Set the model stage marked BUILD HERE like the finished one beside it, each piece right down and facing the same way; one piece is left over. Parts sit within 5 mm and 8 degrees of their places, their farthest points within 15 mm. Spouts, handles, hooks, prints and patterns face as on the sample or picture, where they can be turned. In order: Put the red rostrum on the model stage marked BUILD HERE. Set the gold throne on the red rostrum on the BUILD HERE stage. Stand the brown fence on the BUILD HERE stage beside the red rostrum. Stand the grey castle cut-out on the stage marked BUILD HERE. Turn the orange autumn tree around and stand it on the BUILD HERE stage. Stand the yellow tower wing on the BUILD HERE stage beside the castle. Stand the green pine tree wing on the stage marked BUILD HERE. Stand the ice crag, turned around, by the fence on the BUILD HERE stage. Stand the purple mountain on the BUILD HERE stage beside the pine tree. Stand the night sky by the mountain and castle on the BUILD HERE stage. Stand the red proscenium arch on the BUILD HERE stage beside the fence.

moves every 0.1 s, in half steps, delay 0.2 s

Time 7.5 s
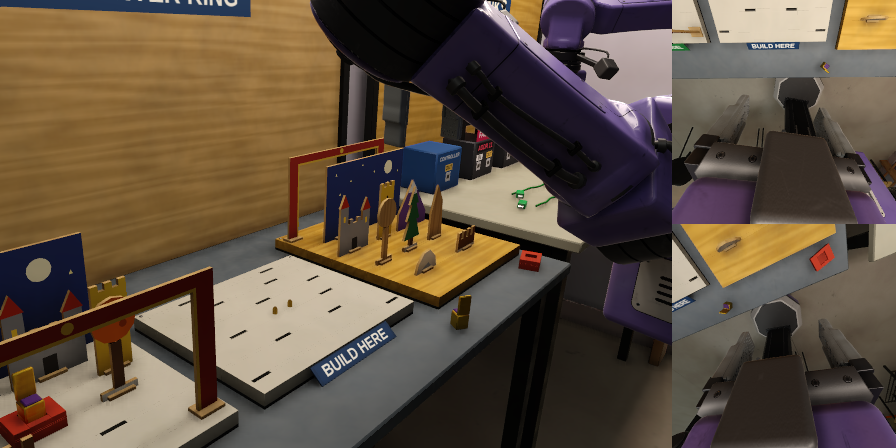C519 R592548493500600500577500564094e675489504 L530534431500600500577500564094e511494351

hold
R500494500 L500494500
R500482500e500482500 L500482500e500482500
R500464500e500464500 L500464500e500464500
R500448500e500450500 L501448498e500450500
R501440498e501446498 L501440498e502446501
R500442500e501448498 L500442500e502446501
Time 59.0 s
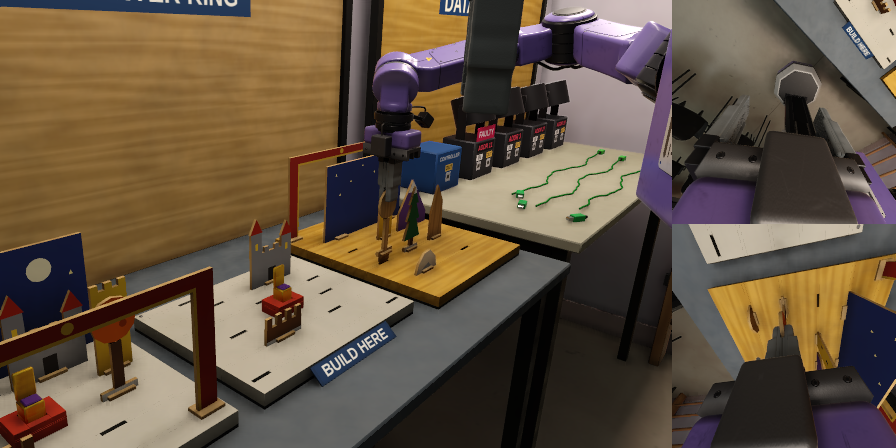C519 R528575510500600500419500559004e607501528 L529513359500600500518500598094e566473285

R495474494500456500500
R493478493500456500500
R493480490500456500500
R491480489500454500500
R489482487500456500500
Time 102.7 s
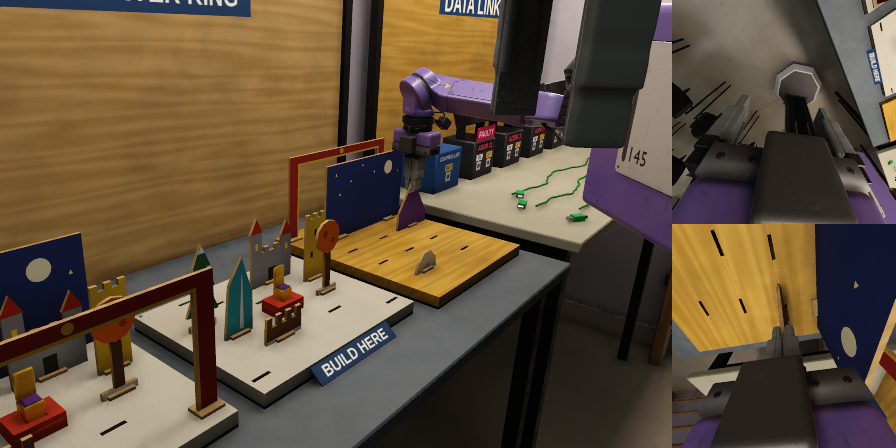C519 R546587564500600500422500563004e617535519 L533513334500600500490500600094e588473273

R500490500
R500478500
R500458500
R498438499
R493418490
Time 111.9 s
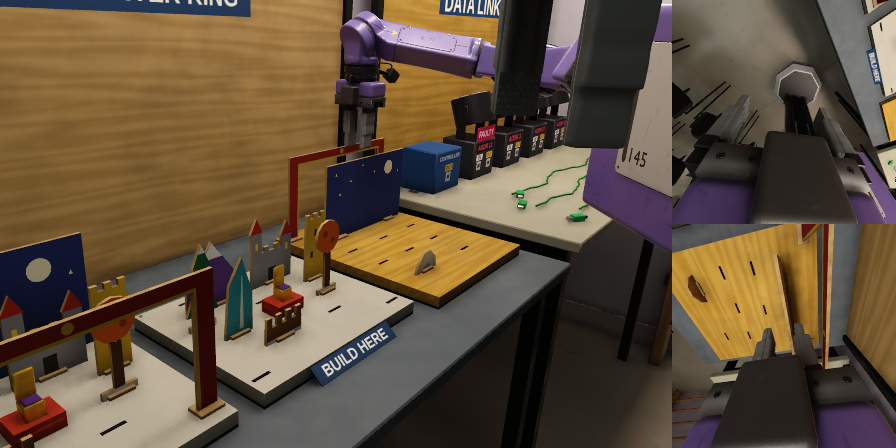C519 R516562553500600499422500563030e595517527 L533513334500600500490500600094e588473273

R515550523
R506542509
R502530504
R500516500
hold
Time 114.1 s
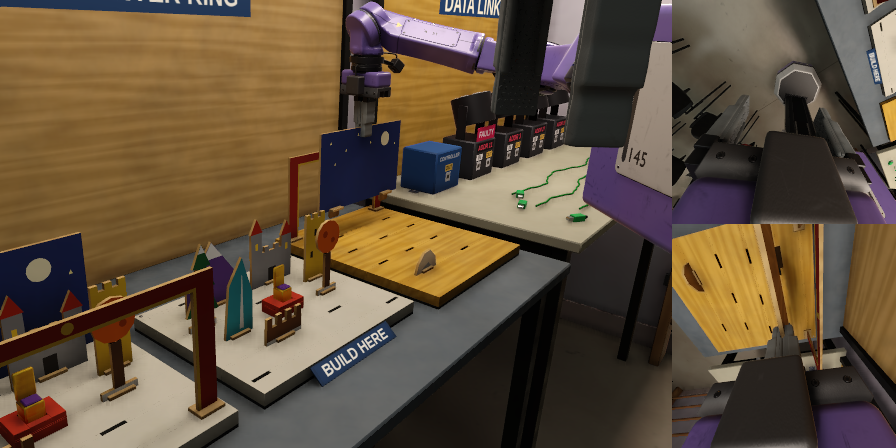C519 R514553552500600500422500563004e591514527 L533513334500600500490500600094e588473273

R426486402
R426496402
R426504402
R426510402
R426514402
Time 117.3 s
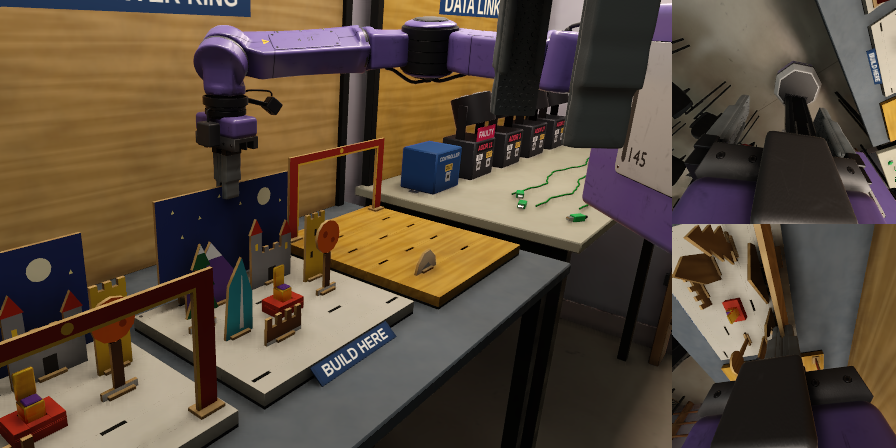C519 R459568477500600500422500563004e539508500 L532513334500600500490500600094e588473273

hold
hold
hold
R503498500500502500500
hold
R503498500
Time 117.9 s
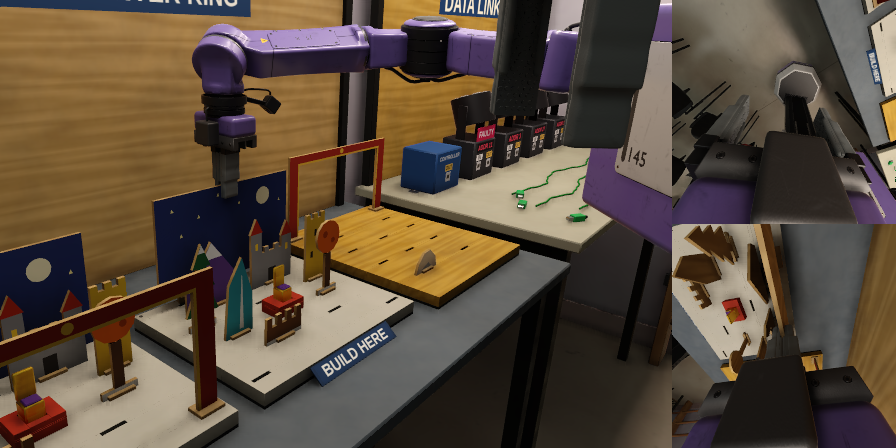C519 R458568477500600500422500563004e539508500 L532513334500600500490500600094e588473273

R503500500
hold
hold
hold
R500502500
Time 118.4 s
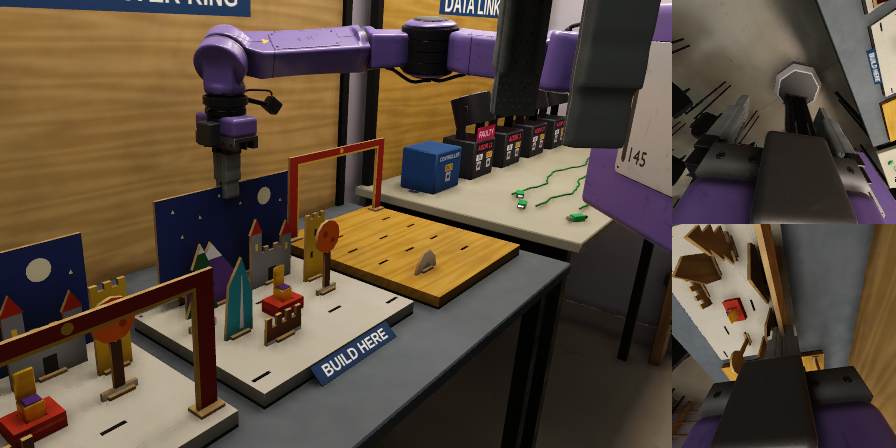C519 R459568477500600500422500563004e539508500 L532513334500600500490500600094e588473273

R497504500
R497510500
R500514500
R500520500
R500522500
R500526500
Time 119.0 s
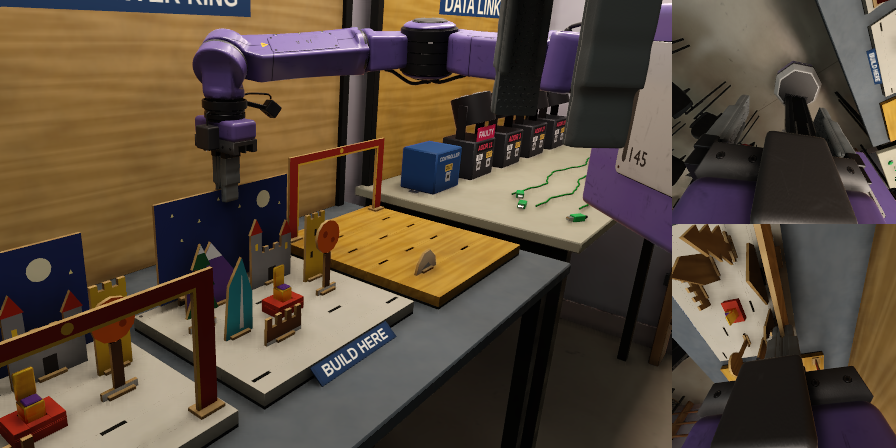C519 R458570477500600500422500563004e539509500 L533513334500600500490500600094e588473273

R500528500
hold
R499516502
hold
hold
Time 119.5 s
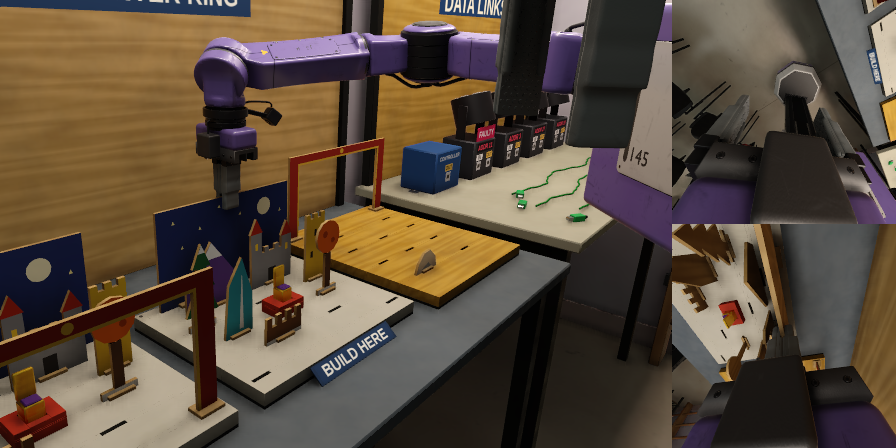C519 R458573477500600500422499563004e539510499 L533513334500600500490500600094e588473273

hold
R499506502
R499502502500500500526
R500500500
R500500500
hold
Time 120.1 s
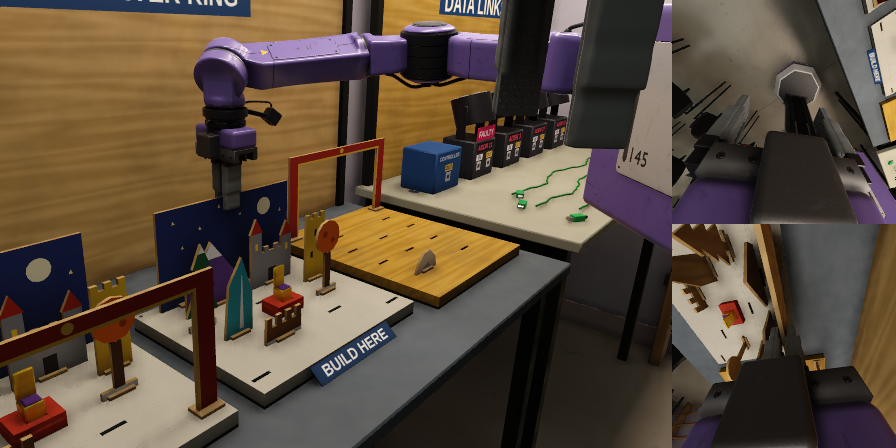C519 R458573477500600500422500563030e539510500 L532513334500600500490500600094e588473273

R502496501
R502490501
R500480503
R506466509
R512454521
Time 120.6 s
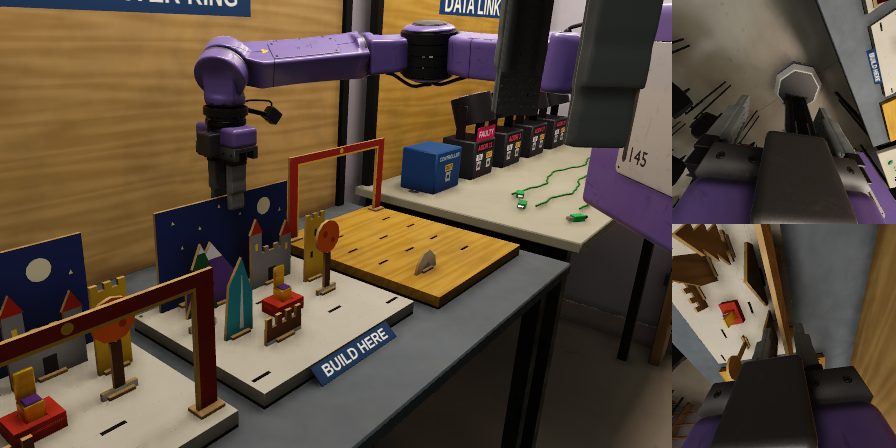C519 R458571477500600500422499563030e539509500 L533513334500600500490500600094e588473273

R527450544
R538452567
R549460590
R555468602
R557474606
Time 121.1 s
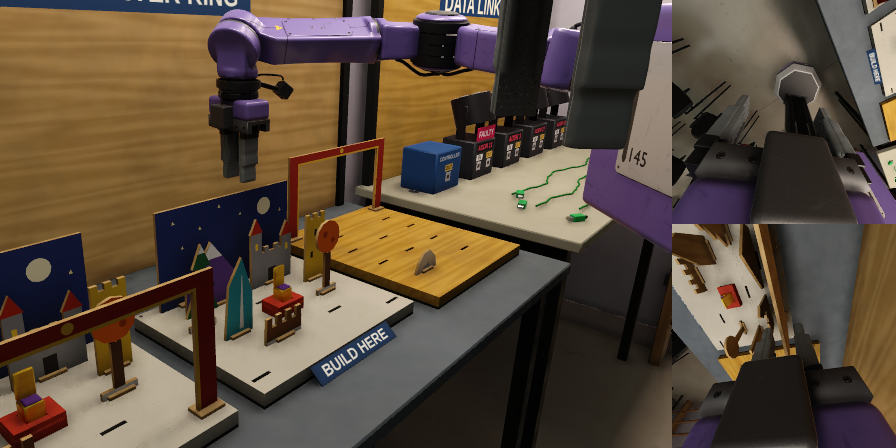C519 R465561489499600500422499563030e547505508 L533513333500600500490500600094e588473273

R560480605
R558484607
R560486608
R560488608
R560490608
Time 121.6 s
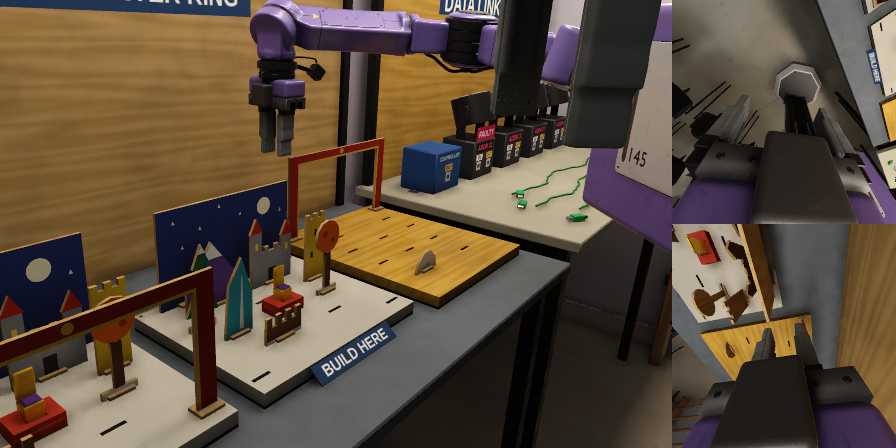C519 R478556514499600500422499563030e562505518 L533513334500600500490500600094e588473273

R559492610
R560496608
R560500608501500498500
R558504607
R558512607
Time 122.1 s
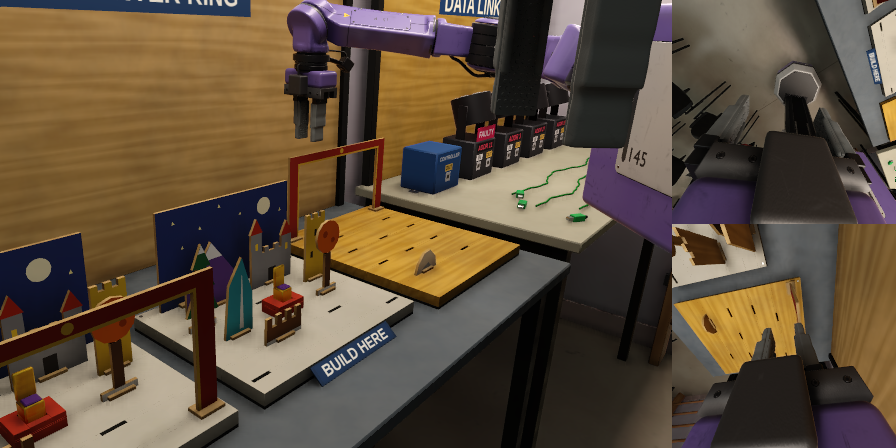C519 R491555539499600500422500563030e574507524 L533513334500600500490500600094e588473273

R556522603
R550534588
R540542571
R526548549
R514550528
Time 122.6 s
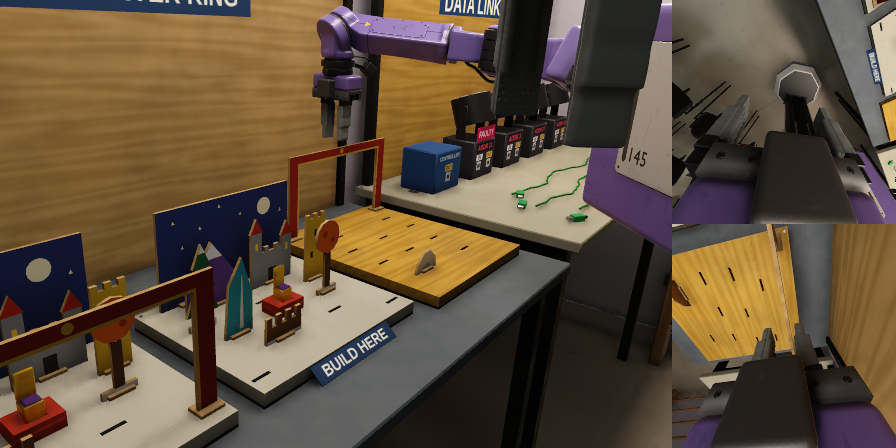C519 R504562562500600500422500563030e579510525 L533513334500600500490500600094e588473273

R505540511
R503528502
R500514500
hold
hold
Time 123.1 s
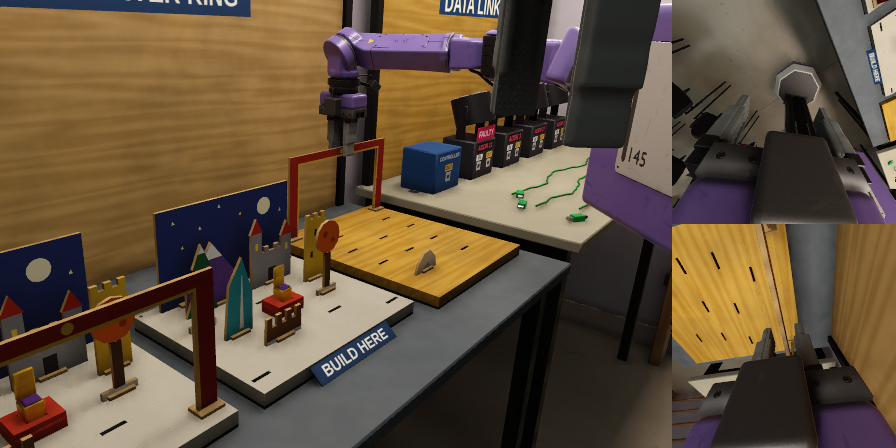C519 R505569565500600500422500563030e580511525 L532513334500600500490500600094e588473273

hold
R500500500500500500470
hold
hold
hold
R501494498
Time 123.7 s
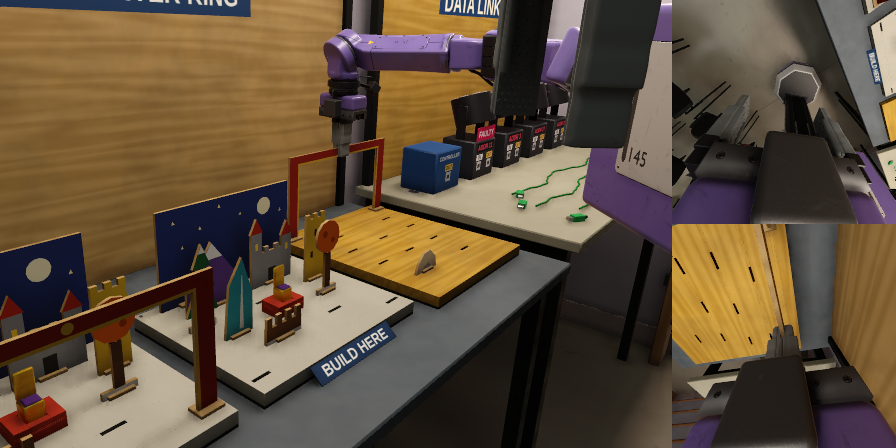C519 R505569565500600500422500563004e579511525 L533513334500600500490500600094e588473273

R501486498
R500468500
R500450500
R504430495
R511416485
R524414473
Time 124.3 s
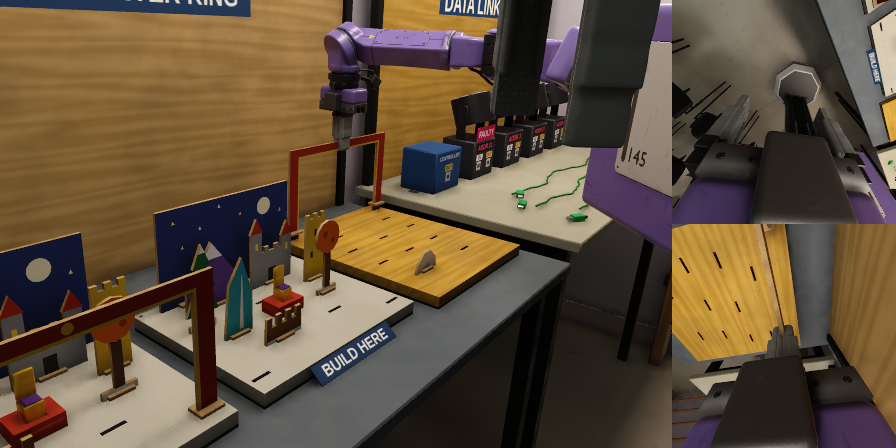C519 R505561565500600500422500563004e580510525 L532513334500600500490500600094e588473273

R541426458
R556446440
R571468423
R581488413e590536501
R584500405e592532495
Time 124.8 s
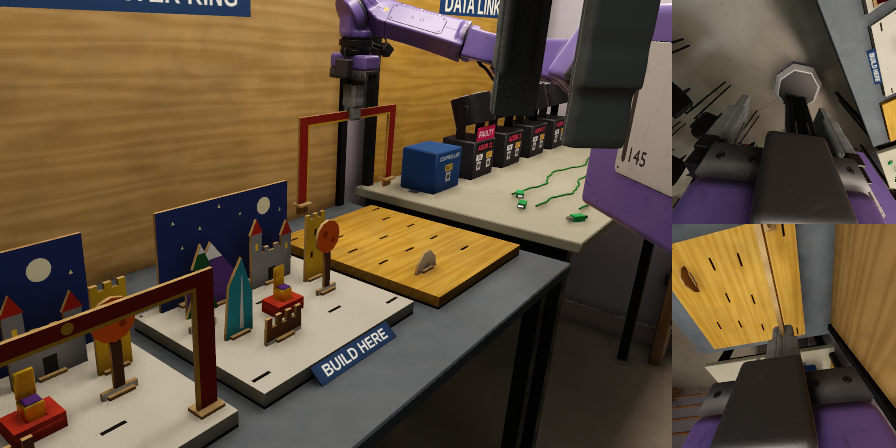C519 R513546556499600501422499563004e592514527 L532513334500600500490500600094e588473273

R583506400e587532489
R576506395
R568508389
R561508386
R550510380e543518485
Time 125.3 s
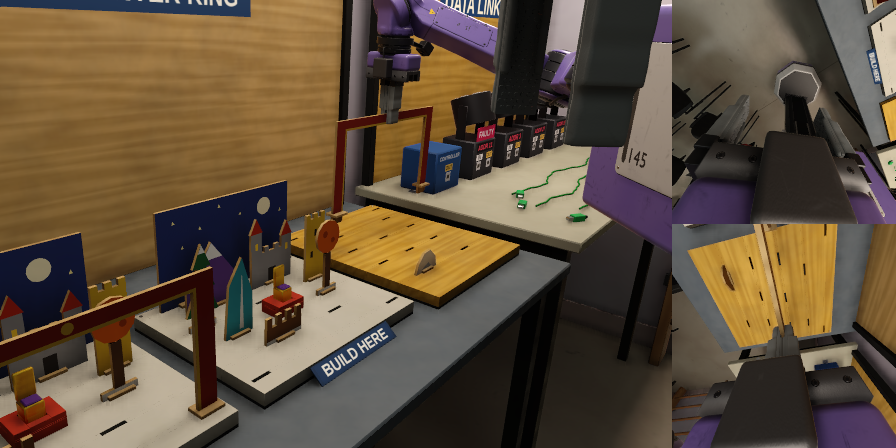C519 R532546534499600501422498563004e611523524 L533513334500600500490500600094e588473273

R539510378e533510489
R527510374
R514510372e486504502
R497510372e460502511
R484510372
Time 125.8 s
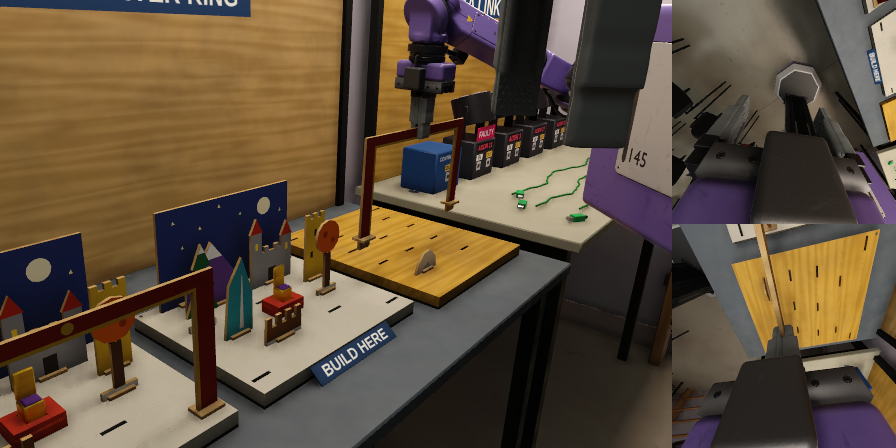C519 R541548504499600501423499563004e617526522 L533513334500600500490500600094e588473273

R470510374
R458510378
R447508382
R438508388
R429508394
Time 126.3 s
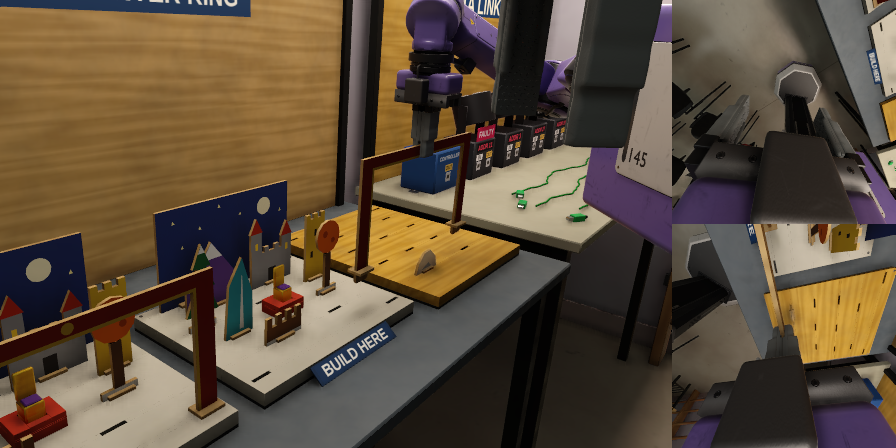C519 R536550478500600501422499563004e595521526 L533513334500600500490500600094e588473273

R424508398
R420508402e381388456
R416512404e384414443
R419518411
R427526420
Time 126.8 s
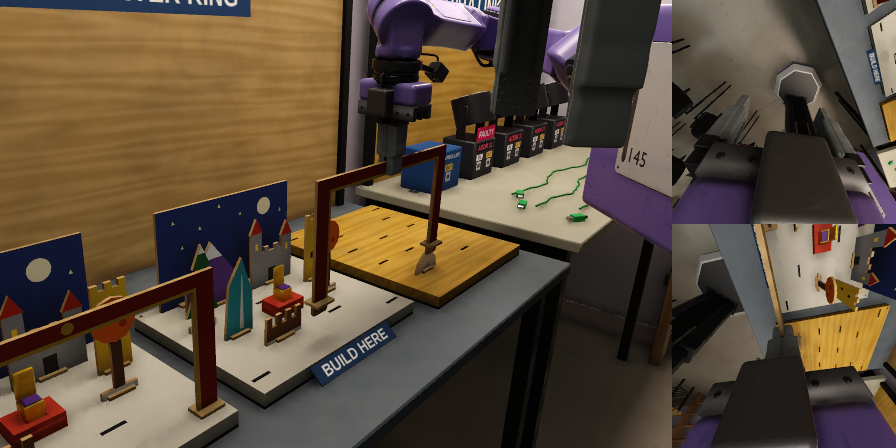C519 R519552455500600502422499563004e567496519 L533513334500600500490500600094e588473273

R443534439
R463544459497500500500
R481544479
R493538490
R500524497
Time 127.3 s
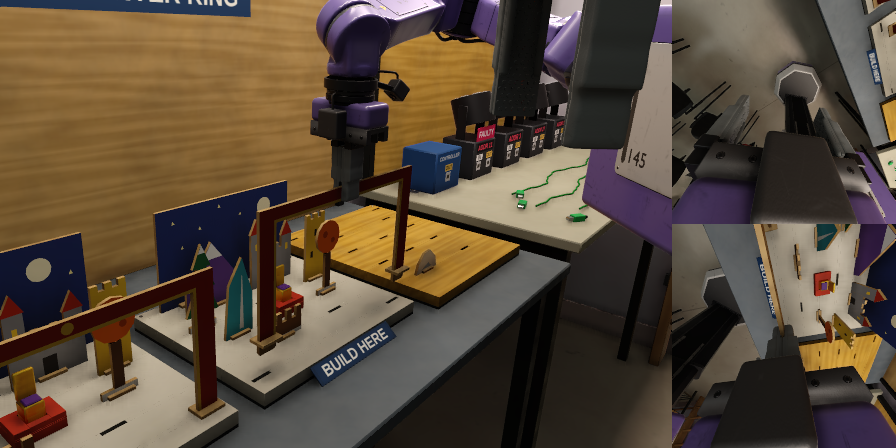C519 R505559440500600501422500563004e552492508 L532513333500600500490500600094e588473273

R500512500
hold
hold
hold
R500502500
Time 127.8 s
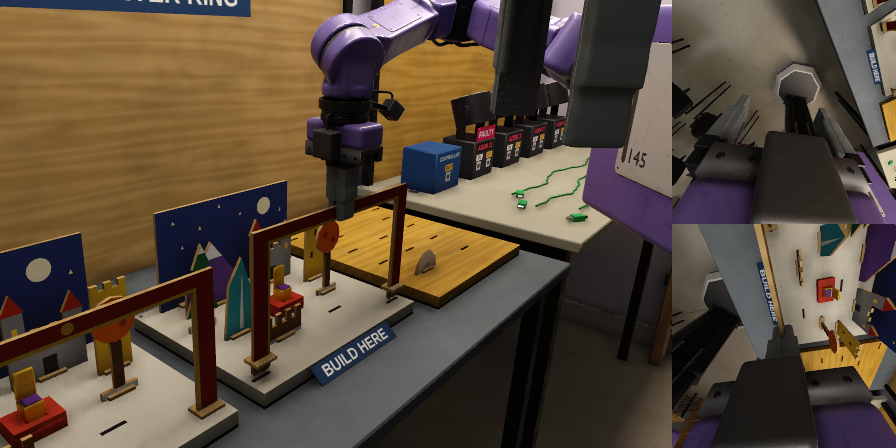C519 R505563440500600500422500563004e551493508 L532513334500600500490500600094e588473273

R500504500
R500508500
R501512498
R501516498
R500518500
R502518501
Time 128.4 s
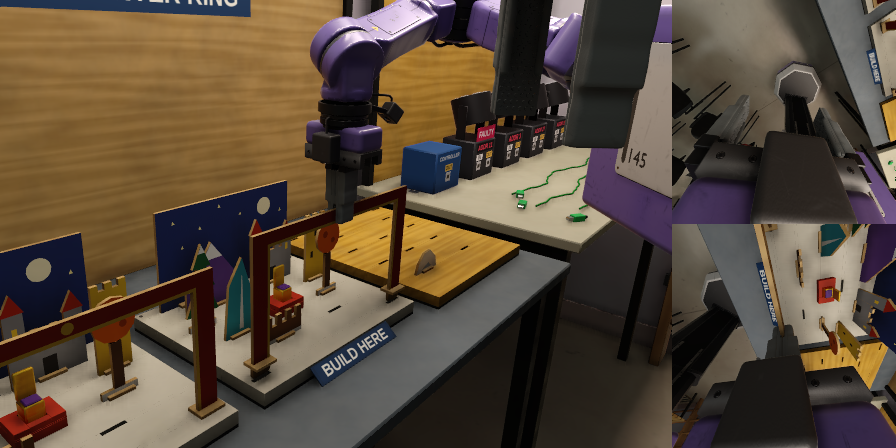C519 R505565440500600500422500563004e550493508 L532513334500600500490500600094e588473273

R502520501
R500522500
R500522500
R500516500
hold
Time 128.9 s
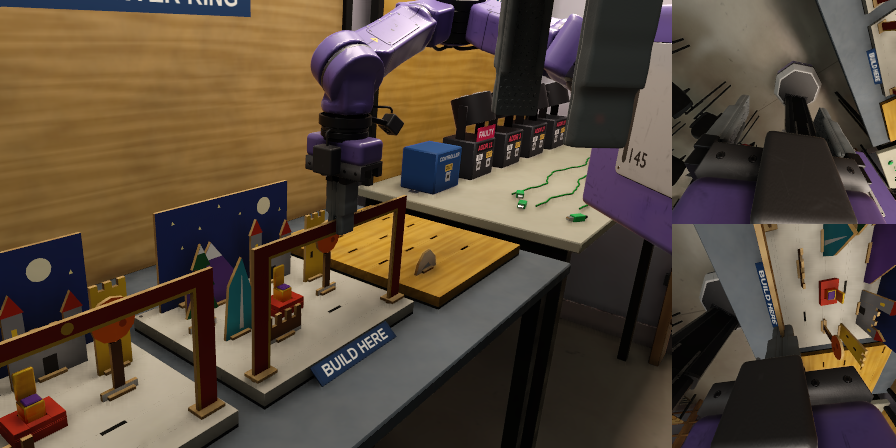C519 R505569440500600500422500563004e550494508 L533513334500600500490500600094e588473273

hold
hold
R499506502
R499502502498500499526
hold
R500500500
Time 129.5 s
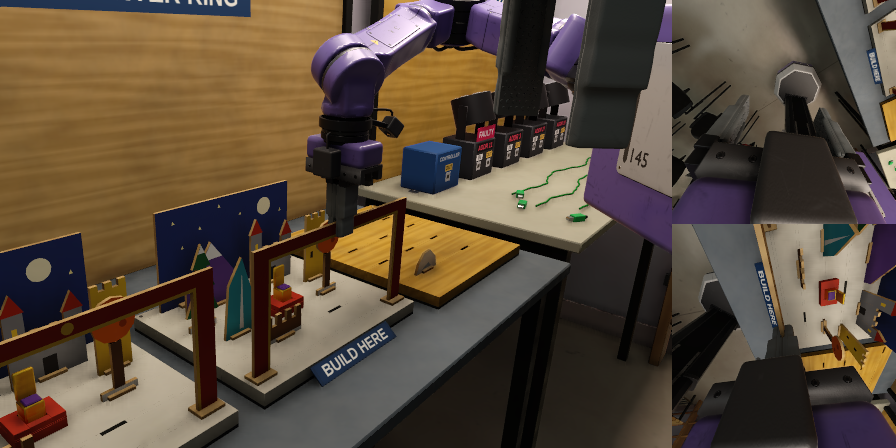C519 R505569440500600501422500563005e550495508 L533513334500600500490500600094e588473273

hold
R503496500
R501490498
R500480500
R500462500
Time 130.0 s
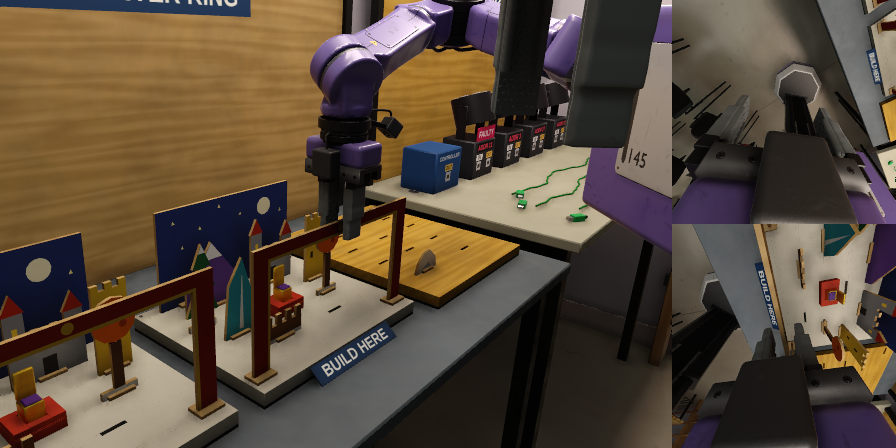C519 R505569440500600500422500563030e550495508 L533513334500600500490500600094e588473273

R500444500500500500525
R500428500
R500420500500500500539
R500418500
R500424500500500500513
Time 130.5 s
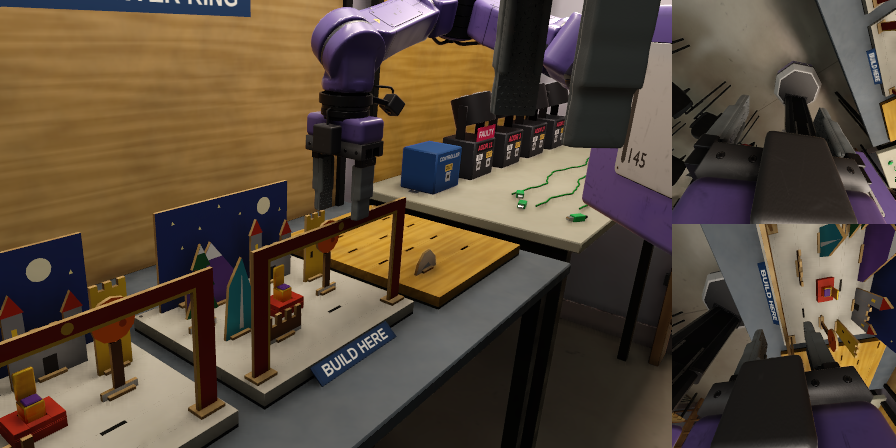C519 R505558440500600500422500563070e552490508 L533513334500600500490500600094e588473273

R500440500
R500456500
R500472500
R500484500
hold
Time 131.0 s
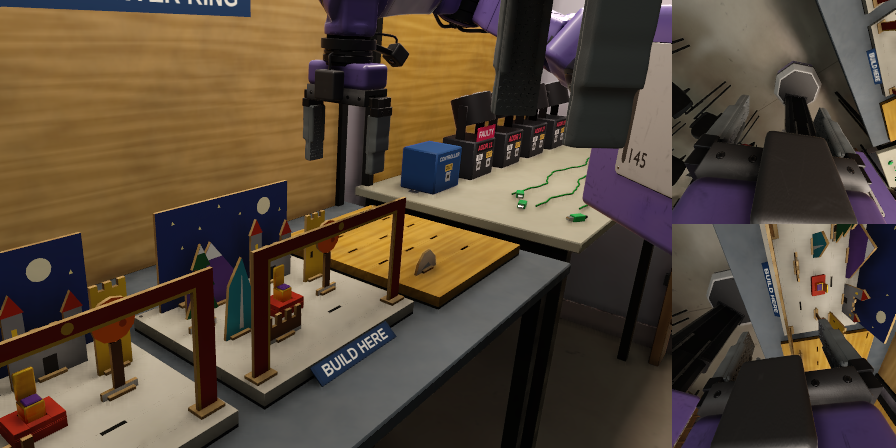C519 R505543440500600500422500563094e554486508 L533513334500600500490500600094e588473273

R500498500
hold
hold
hold
hold
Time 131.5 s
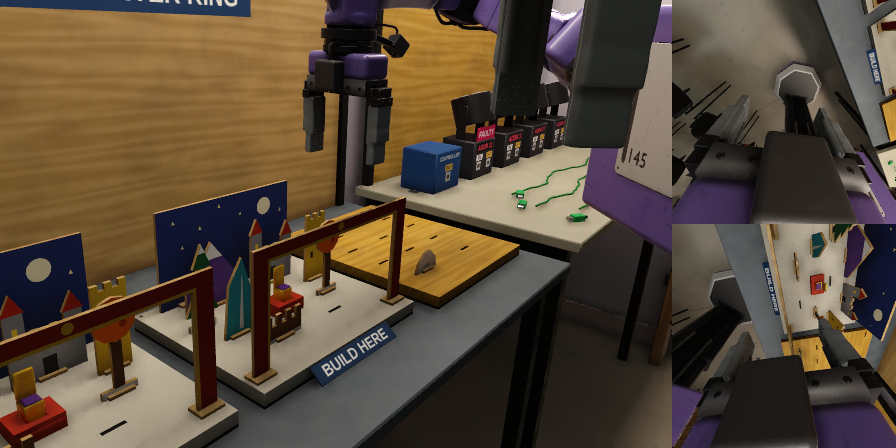C519 R505542440500600500422500563094e554485508 L532513334500600500490500600094e588473273

hold
hold
hold
hold
hold
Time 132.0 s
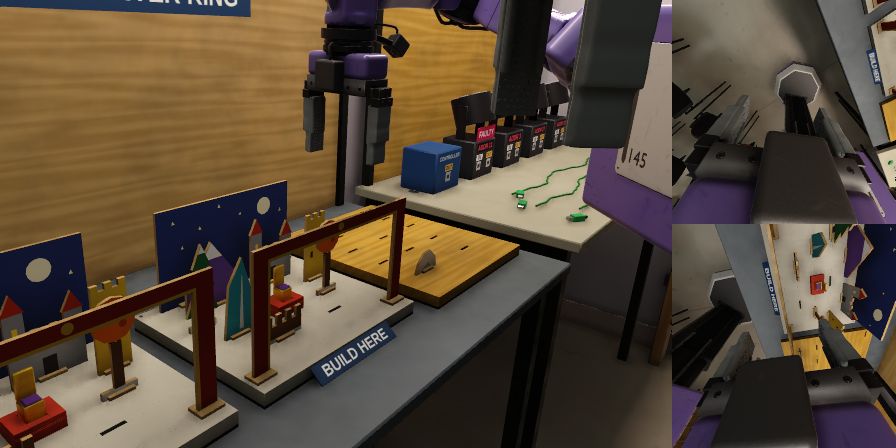C519 R505542440500600500422500563094e554485508 L533513334500600500490500600094e588473273

done
